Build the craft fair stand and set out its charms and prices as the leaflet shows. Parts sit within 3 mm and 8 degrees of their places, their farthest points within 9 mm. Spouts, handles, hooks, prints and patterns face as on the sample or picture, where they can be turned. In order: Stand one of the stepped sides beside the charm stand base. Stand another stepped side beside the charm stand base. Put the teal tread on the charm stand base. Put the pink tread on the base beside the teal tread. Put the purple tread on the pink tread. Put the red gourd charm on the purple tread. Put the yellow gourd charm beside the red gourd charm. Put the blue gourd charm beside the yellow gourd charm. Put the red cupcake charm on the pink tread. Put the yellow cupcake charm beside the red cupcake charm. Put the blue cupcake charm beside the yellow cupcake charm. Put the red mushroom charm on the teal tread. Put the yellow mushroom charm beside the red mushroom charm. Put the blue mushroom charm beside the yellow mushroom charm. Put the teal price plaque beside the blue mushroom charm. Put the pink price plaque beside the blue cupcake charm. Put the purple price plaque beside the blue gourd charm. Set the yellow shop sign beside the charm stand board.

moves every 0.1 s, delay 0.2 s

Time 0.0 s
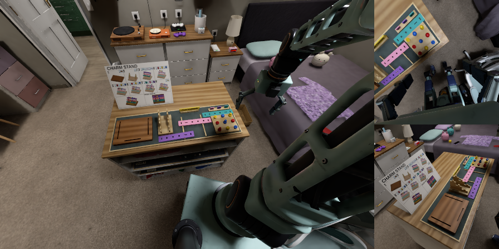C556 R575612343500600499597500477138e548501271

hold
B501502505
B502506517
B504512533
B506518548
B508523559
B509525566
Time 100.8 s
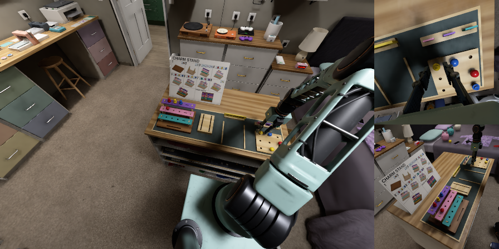C556 R617669350499600499597501477041e586532303

R500501500
hold
hold
R500500500500501500460
hold
R500500500500500500500
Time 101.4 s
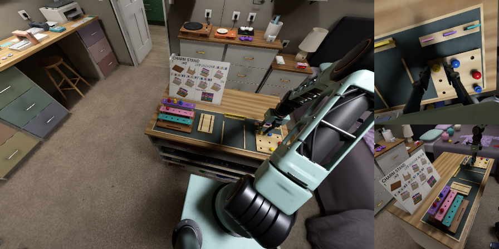C556 R617671350499600500597501476041e586533304

hold
hold
hold
R500497500
R499491500
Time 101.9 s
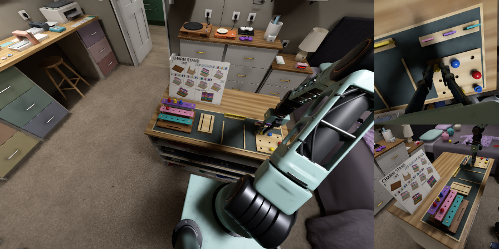C556 R617671350499600500597501476023e586533304

R497481501
R492470502
R482465504e484478488
R469464508e478477489
R459469510
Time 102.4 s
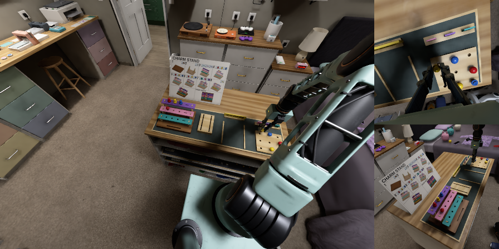C556 R614661351499600500597501476022e583528301

R454475511
R452481512
R451485512
R450488512
R448489513
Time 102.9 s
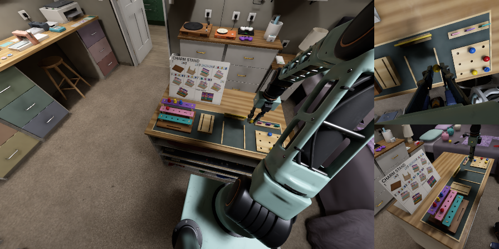C556 R588646357500600499597500476022e566516297

R449491513
R449494513
R448495513
R448496513
R448497513
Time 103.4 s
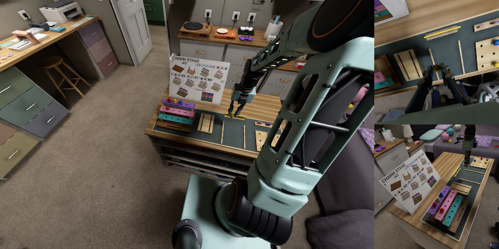C556 R563642364500600499597500476022e555514298

R448498513
R448498513
R447500513
R448501514
R448501513
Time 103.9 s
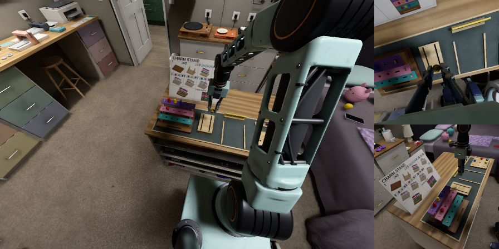C556 R531640372500600499597499476022e541516304

R448502513
R447503513
R448505513
R448506513
R450507512
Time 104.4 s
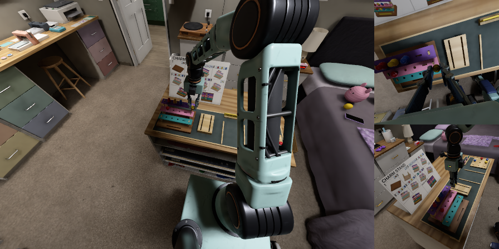C556 R502642379501600499597499476022e528522312

R453508511
R459510510
R469512508
R481511505
R492510502
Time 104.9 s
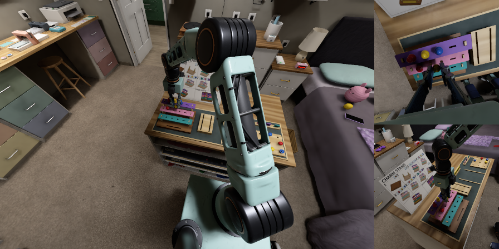C556 R479647385501600499597499476022e515533318

R499507501
hold
hold
R500500499
hold
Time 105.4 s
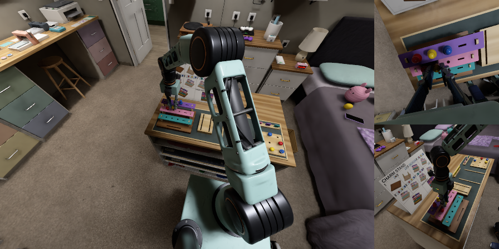C556 R477650386500600499597500476022e514535320

R500501500
R500502500
R500504500
R500505500
R500506500
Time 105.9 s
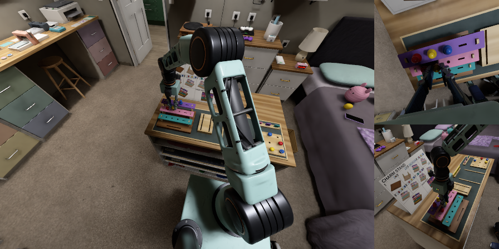C556 R477651385500600499597500476022e513536320

R500508500
R500508500
hold
hold
R500501500500500500510
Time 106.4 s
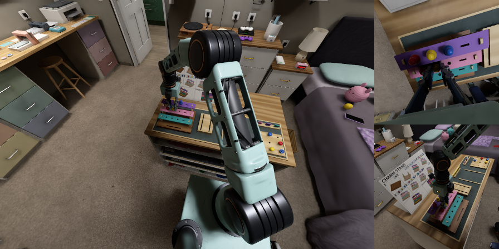C556 R477654385500600499597500476022e513537321

R500501500500500500505
hold
hold
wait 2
R500494500
R500486500
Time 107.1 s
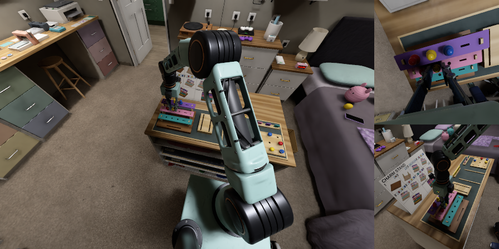C556 R477654385500600499597500476028e513537321

R501477500
R503470499e510486492
R513469495e515480488
R525474489500500500513
R536481485
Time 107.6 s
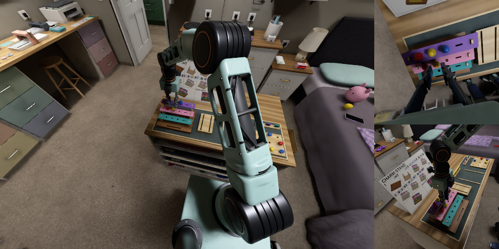C556 R478643385500600500597500476028e515533318

R544486482
R549490480
R550493480
R549497480
R549499480
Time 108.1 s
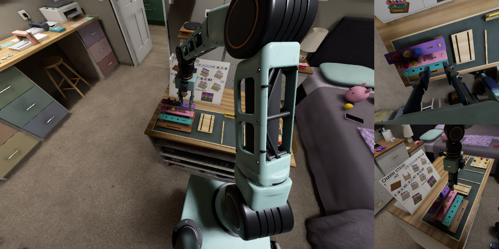C556 R503634375500600500597501476041e530516305

R550500479
R550501479
R550502480
R550502480
R550503480
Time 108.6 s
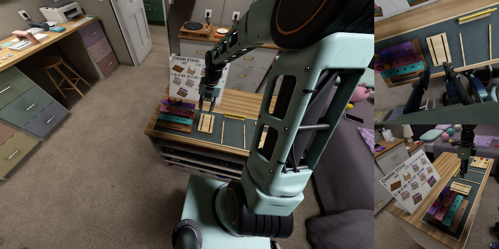C556 R531634363499600500597501476041e541509294

R550504479
R549506480
R550506480
R550506480
R550507479
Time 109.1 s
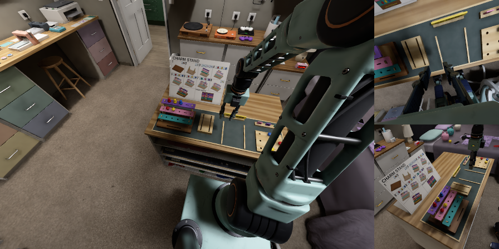C556 R558637351499600500597501476041e549507288

R550508479
R549509480
R548509480
R549510480
R549511480
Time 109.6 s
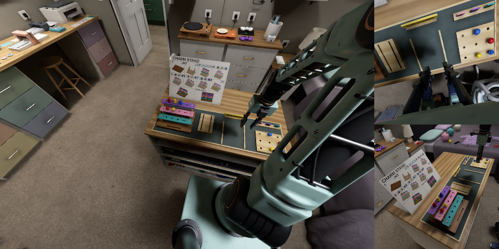C556 R585641340499600500597501476041e559508285

R549512480
R548513480
R548514480
R547517480
R546519481
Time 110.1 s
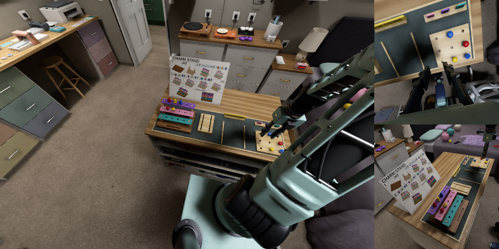C556 R612648329498600500597502476041e574513285

R545522482
R542525483e532521499
R532528487e528522500
R520528492e522520503
R509524497e514515506
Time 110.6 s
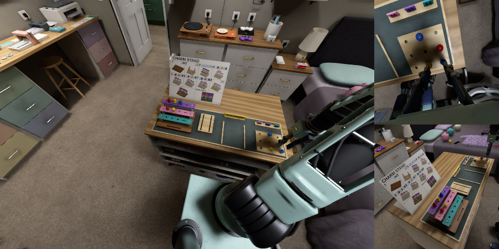C556 R635661319498600500597502476041e591524285

R503518499e508511506
R500514500e505508505
R499509500e503505504
R499505500e501502502
Re500501501
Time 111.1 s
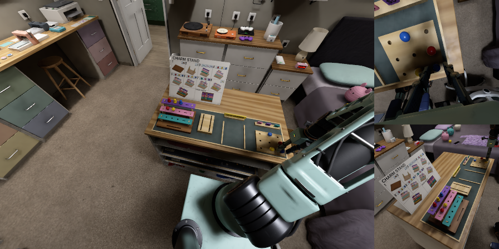C556 R637670318499600500597501476041e596529287

R500500500
hold
R500500500499500500460
hold
R500500501500500500500
hold
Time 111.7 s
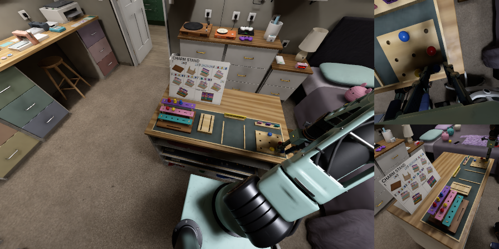C556 R637671318499600500597501476041e596530288

hold
hold
R500499500
R500493499
R499486500
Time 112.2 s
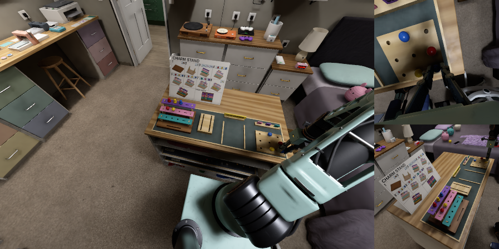C556 R637671319499600499597501476023e596530288

R493475503
R486465506
R474463511
R462466515
R456473518
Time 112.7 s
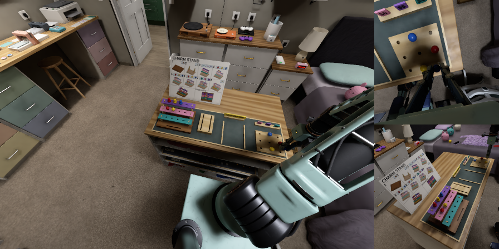C556 R634661320499600500597501476022e590523285

R454478520
R453483520
R451485521
R450487521
R449489522
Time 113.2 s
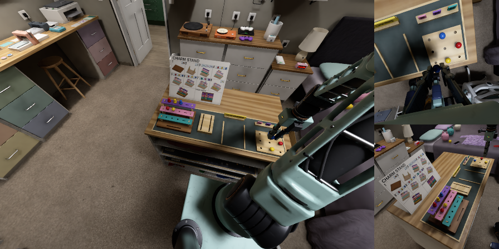C556 R611646330500600499597500476022e571512285

R449491522
R450492522
R449494521501500501500
R449495521
R449496522
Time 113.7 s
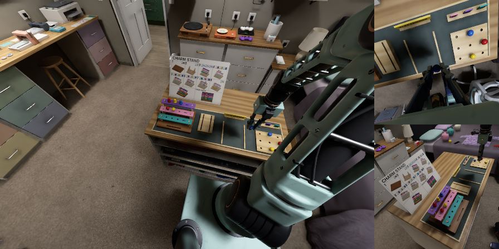C556 R583640342500600499597500476022e558507286

R448496523
R449498522
R449499521
R449499521
R449500522
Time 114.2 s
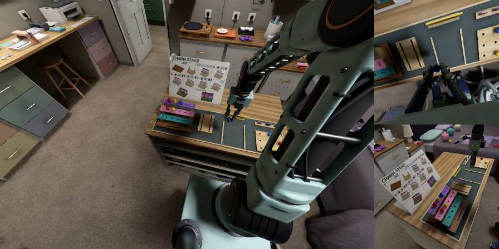C556 R555638354500600500597500476022e548508290

R449501522
R448502522e486510518
R449503521
R450504521
R449505522
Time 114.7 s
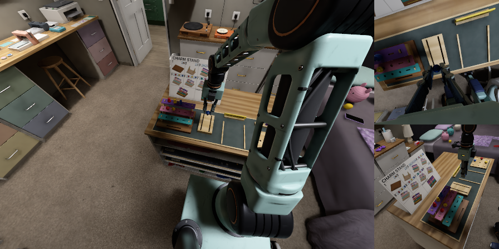C556 R527638366500600499597500476022e539512299

R449507522
R452510520
R454513519
R463515516
R473516512
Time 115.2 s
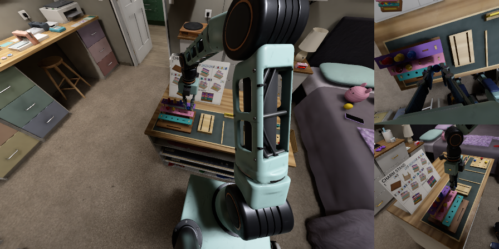C556 R496643379501600499597499476022e524525313

R487515506
R496511502
R500506500
hold
hold
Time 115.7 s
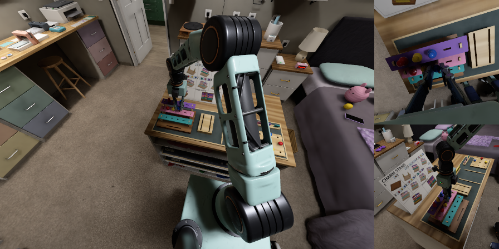C556 R486650383500600500597500476022e519531318

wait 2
R501501500
R500503500
R500504500
R500505500
R500508500
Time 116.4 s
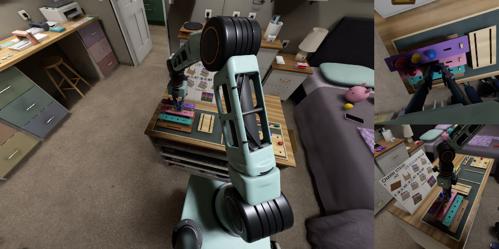C556 R486651383500600500597500476022e519531318

R500509500
R500506500
hold
hold
R500501500500500500510
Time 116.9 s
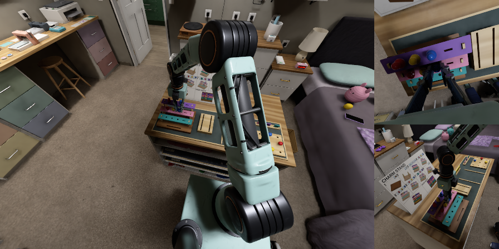C556 R486654383500600500597500476022e518533319

R500501500500500500505
hold
hold
R500500500
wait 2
R500494500
R500486500
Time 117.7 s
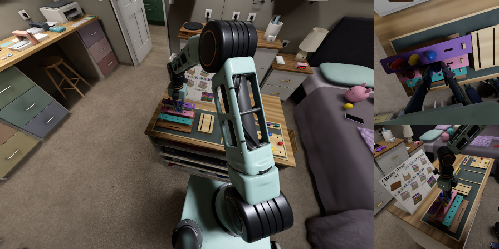C556 R486654383500600500597500476028e518533319

R501477500
R503471499
R512470496
R524474492500500500513
R537482488
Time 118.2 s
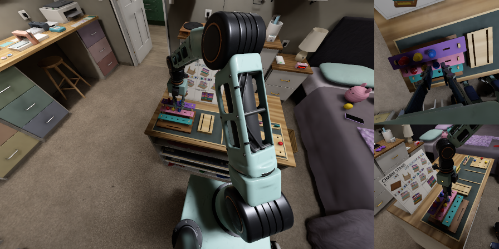C556 R487643383500600500597500476028e521526314

R546488485
R551493483
R550497483
R551500483499500499500
R551501483
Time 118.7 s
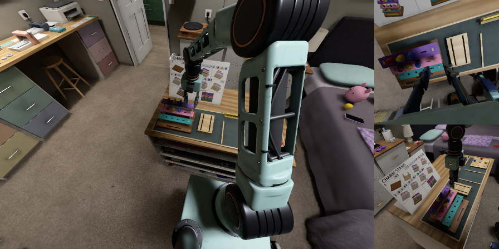C556 R510636375499600501597501476041e533515304

R552503483
R551504484
R551505483
R551505483
R550506484
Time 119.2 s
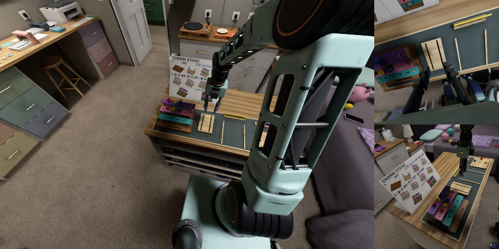C556 R539637365500600500597500476041e544511296

R550507484
R551508483
R551508483
R550509483
R550510484
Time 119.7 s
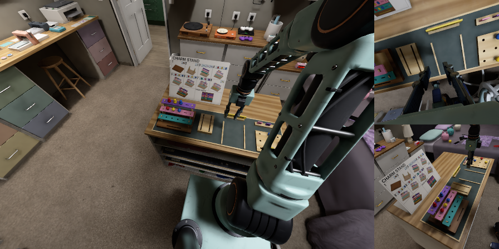C556 R564640357499600500597501476041e552510293

R550510484
R550511483
R550511483
R550512483e528511498
R550513484e529512498
